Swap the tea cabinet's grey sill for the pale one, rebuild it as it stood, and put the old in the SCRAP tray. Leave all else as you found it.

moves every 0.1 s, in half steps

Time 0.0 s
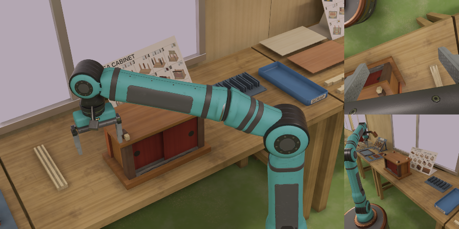C536 R437721511500600500408500462110

R503498499
E510510
E535534
E566564
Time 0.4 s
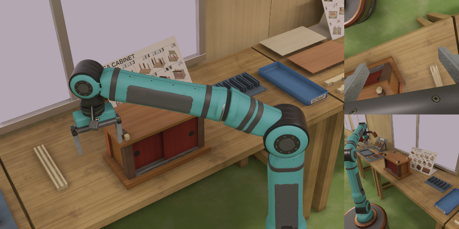C536 R437721511500600500408500462110

E587585
E586585
E563562
hold
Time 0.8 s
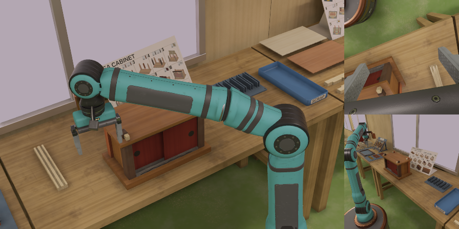C536 R437721511500600500408500462110

hold
hold
hold
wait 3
B495505500
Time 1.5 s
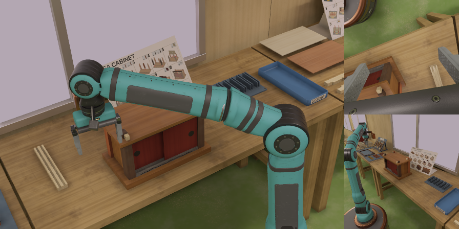C536 R437721511500600500408500462110

B485515500
B473526500
B465533500
B464534499
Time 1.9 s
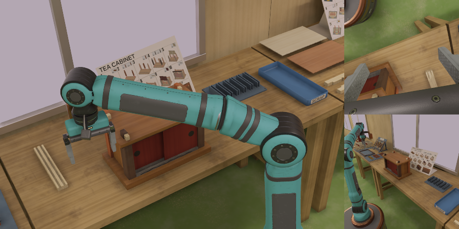C536 R433721498500600500408500462110

B470529499
B481519500
hold
hold
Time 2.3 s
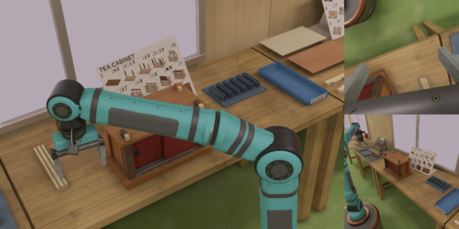C536 R428721487500600500408500462110

hold
hold
hold
hold
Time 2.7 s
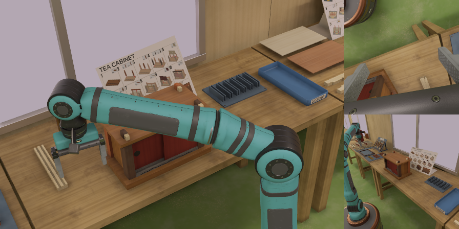C536 R428721488500600500408500462110

hold
R507502514500500500460
R514508534500498500460
R525518566500498500460
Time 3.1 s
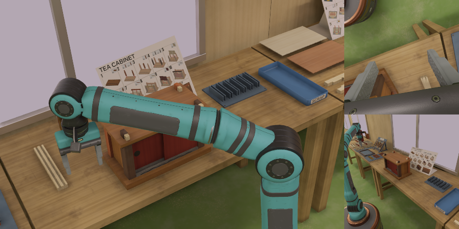C536 R429722491500600500408500461068

R535526594500496500460
R541532615500494500470
R544534627502490501500
R544536630502490501500
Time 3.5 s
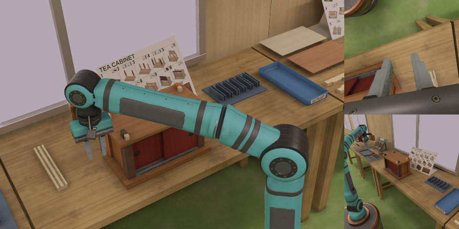C536 R435728511500600499409500458030

R543536632502490501500
R542538631502492501500
R543538630502492501500
R541542631502492501500
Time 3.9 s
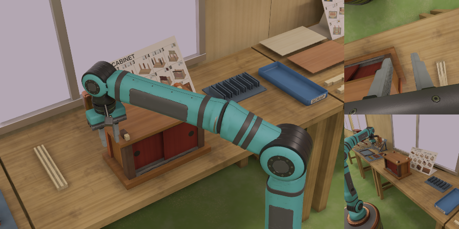C536 R442735533500600499412499453030

R541544629503492499500
R538550625503492499500
R535550615503492499500
R528542592
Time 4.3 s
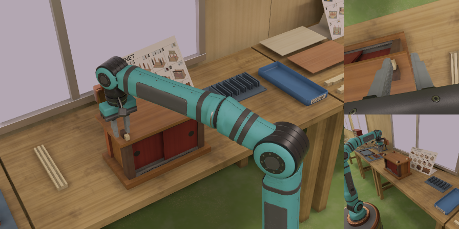C536 R448744554500600499414500449030

R522530566502496501500
R512516535
hold
R503500502
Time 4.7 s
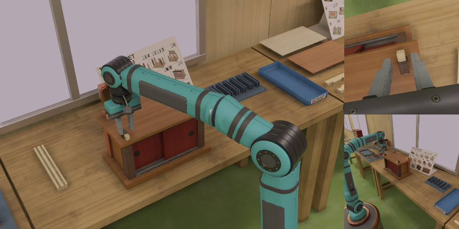C536 R450747561500600500415500448030

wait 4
R504494498
hold
hold
hold
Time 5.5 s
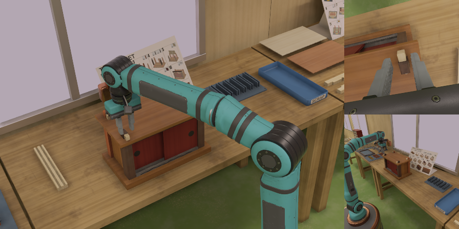C536 R450747561500600500415500448030

hold
R503506499
R504516500
R504530500500498500500
R504540500
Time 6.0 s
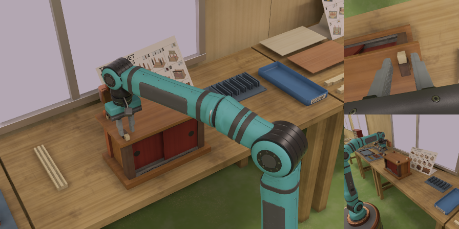C536 R450748561500600500415500448030

R503540499
R502532501
hold
R503506499
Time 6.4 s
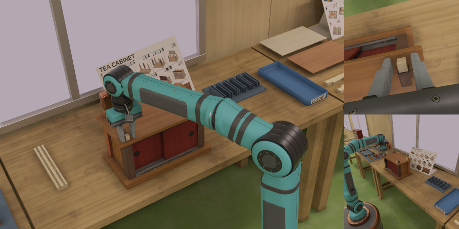C536 R450755561500600500415500447030

hold
R504498498500500500470
hold
hold
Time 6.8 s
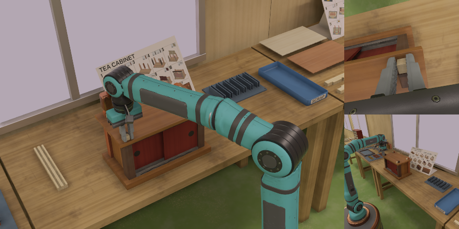C536 R450756561500600500415500447016

hold
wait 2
R509496489
R517496476
R527496460
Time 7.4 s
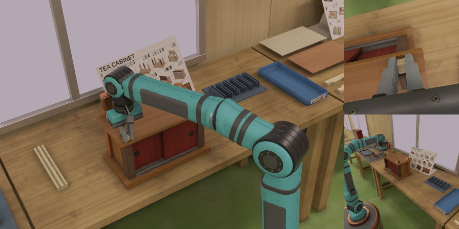C536 R451756560500600500415500447013

R534496453
R535494458
R536494473
R536492503
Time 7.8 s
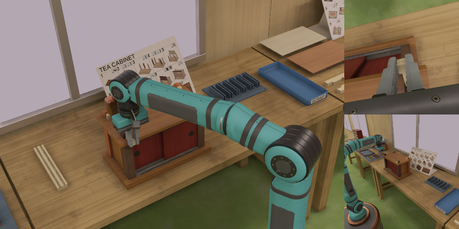C536 R456755553500600500415500447013

R533494534
R521498560
R505500571
R495502565
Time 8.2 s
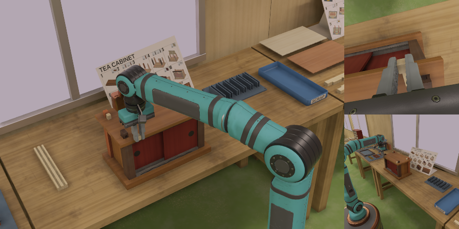C536 R460755561500600499415499447013

R492500551
R496500530
R499498513502500501517
R501500503
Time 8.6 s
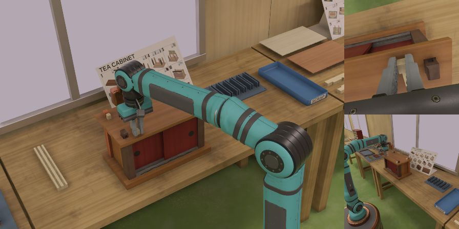C536 R459755568500600500415500447018

hold
hold
hold
hold
R503484499
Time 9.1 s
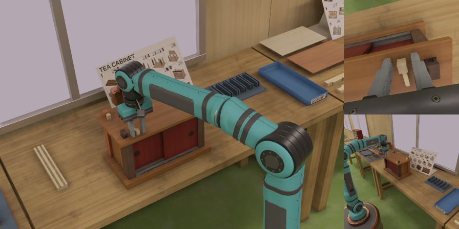C536 R459756568500600500415500447030

R499470502
R490454513
R476446527
R453448549
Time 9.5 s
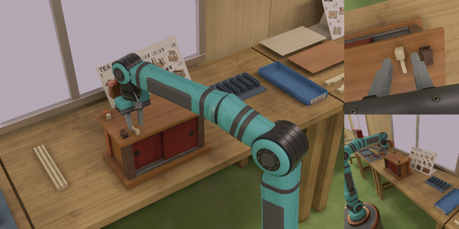C536 R456748571500600500415500447030

R435458563
R417474573
R412488575
R413502573
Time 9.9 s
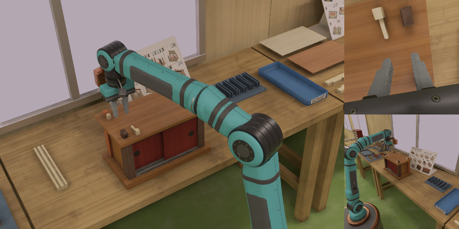C536 R442744583500600500415500447030

R421512567
R440514552
R458510533
R481504516
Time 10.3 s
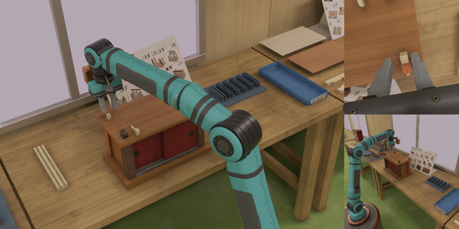C536 R432747592500600500415500447030

hold
hold
hold
hold
R501504498
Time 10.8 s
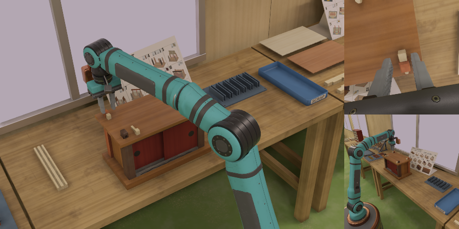C536 R431747592500600500415500447030

R501514498
R500530500
R502540501
R503538499
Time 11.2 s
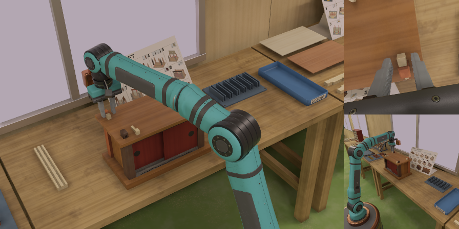C536 R431753593500600500415500447030

R503530499
hold
hold
R503498499
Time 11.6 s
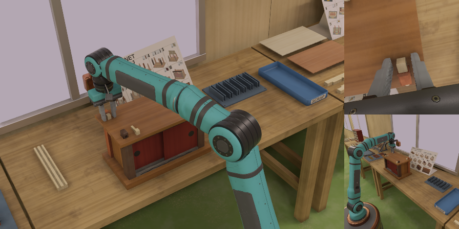C536 R431756592500600500415500447030

R503498499500500500470
hold
hold
hold
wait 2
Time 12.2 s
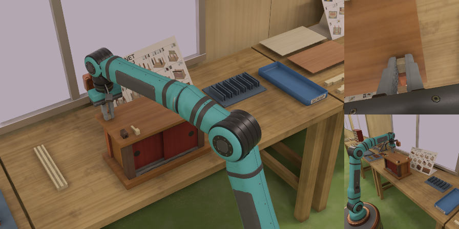C536 R431756593500600500415500447013

R508496486
R516496474
R527496460
R531496453
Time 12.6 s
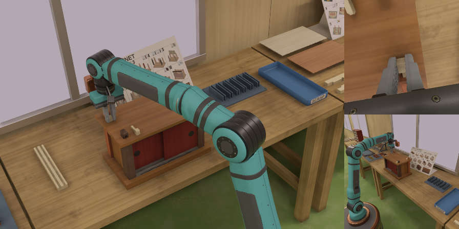C536 R433756588500600500415500447013

R530498455
R527498460
R519498474
R511496486500500500517
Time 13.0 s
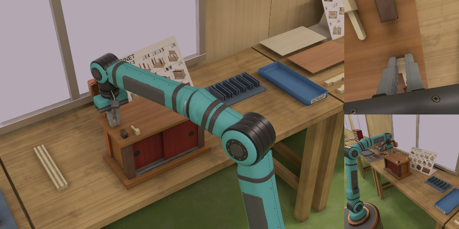C536 R437756582500600500415500447013

R506498494
hold
hold
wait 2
R503482499
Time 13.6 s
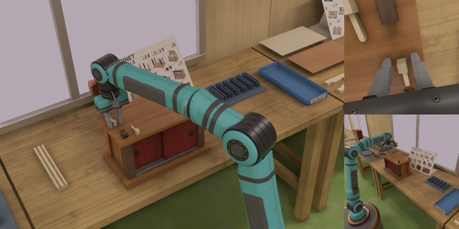C536 R437756582500600500415500447030

R503470499
R506460501
R512462507
R530464523
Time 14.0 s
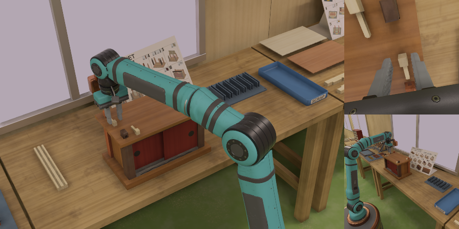C536 R438751582500600500415500447030

R552464541
R575464561
R591466573
R599472580
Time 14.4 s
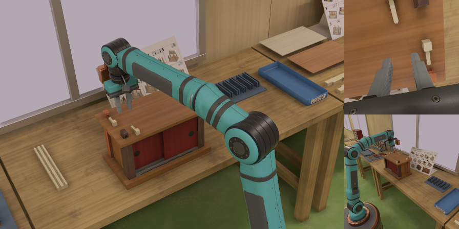C536 R446746590500600500415500447030

R602478582
R604484583
R604490583
R606494584
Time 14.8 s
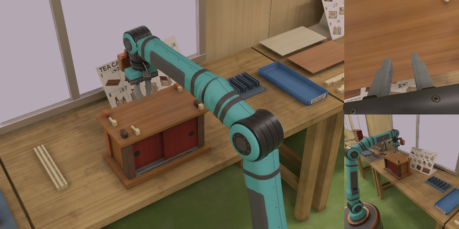C536 R465742606500600500415499447030

R604498583
R603502585
R601506584
R598512581
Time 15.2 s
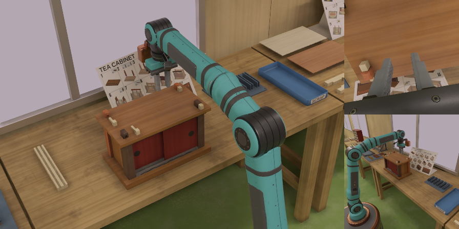C536 R483743620499600500415499447030

R589518576
R569518559
R548516541
R525510520
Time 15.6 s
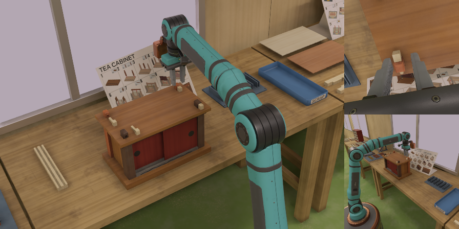C536 R496746632499600500415499447030

hold
hold
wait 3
R499498497
hold
